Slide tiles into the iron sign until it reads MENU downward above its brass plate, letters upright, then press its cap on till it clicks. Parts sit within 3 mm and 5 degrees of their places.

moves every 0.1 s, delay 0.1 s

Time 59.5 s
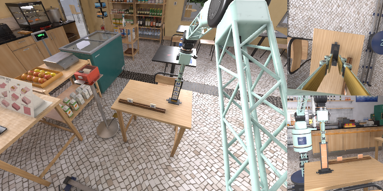C543 R578648467500600500470500405022e568510362

R500508500
R500509501
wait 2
R500506501
R500503501
R500500501
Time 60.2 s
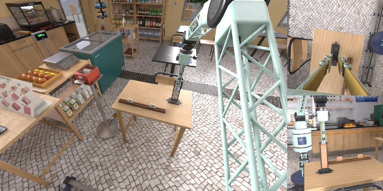C542 R578648467500600500470500405022e568510363

R500497501
hold
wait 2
R500497501500500500538
hold
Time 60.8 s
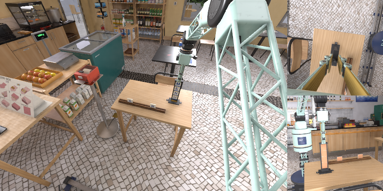C543 R578648467500600500470500405022e568510362

hold
hold
hold
hold
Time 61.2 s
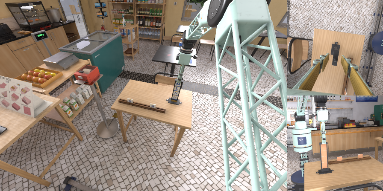C543 R578648467500600500470500405061e568509362

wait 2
R500494499
R500485499
R500471499
R498463496
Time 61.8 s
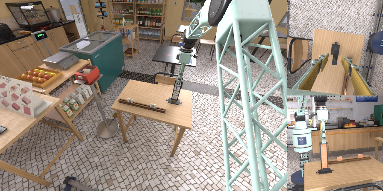C543 R578645467500600500470500405060e568508361

R494463482
R489469466
R486478455
R484485453
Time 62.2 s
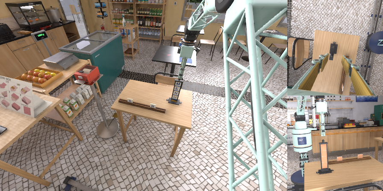C543 R576631460500600501470501405060e566496353

R486490457
R488493465
R492495476
R495497485
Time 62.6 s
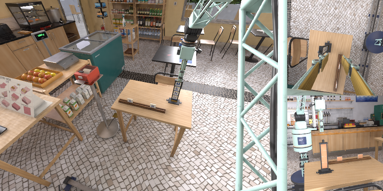C543 R570626443500600502470502405060e563482339

R498499493
hold
hold
hold
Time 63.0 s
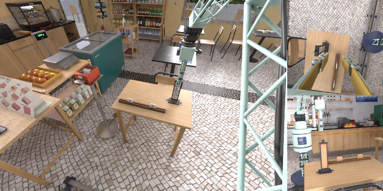C543 R569625439500600501470501405060e562480337

hold
hold
hold
hold
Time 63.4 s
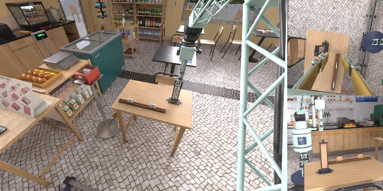C543 R569625439500600500470500405060e562480337

hold
hold
hold
hold
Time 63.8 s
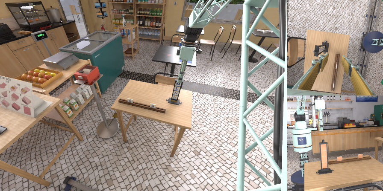C543 R569625439500600500470500405060e562480337

hold
hold
hold
hold
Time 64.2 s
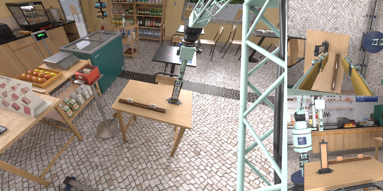C543 R569625439500600500470500405060e562480337

done
